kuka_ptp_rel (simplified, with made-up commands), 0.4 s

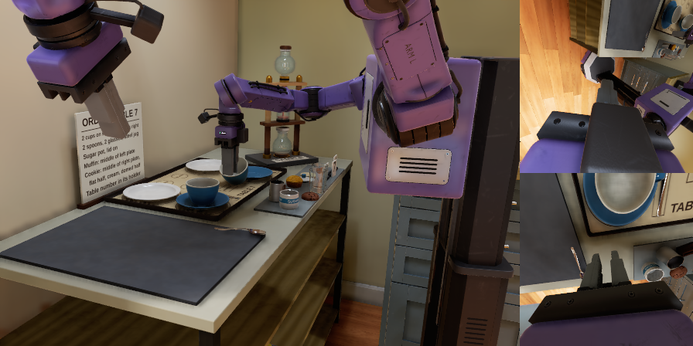R joints 65 51 114 112 -60 -124 -68, 464 -191 140, 0 0 -100, -19 -98 0, 20. L joints 161 46 -5 66 32 -124 10, 458 481 368, -7 -53 -85, -22 -82 53, 0. Torso joints 738. Base. Camera 201 1000 464, 15 -95 -26, -99 -16 2

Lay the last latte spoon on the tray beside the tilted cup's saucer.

R: PTP_REL {A1 -2.26, A2 -11.37, A3 -5.24, A4 -0.91, A5 -7.11, A6 1.70, A7 8.26}
L: PTP_REL {A1 0.03, A2 -0.02, A3 0.00, A4 0.14, A5 -0.12, A6 0.18, A7 -0.06}
L: GRIP(0.3)
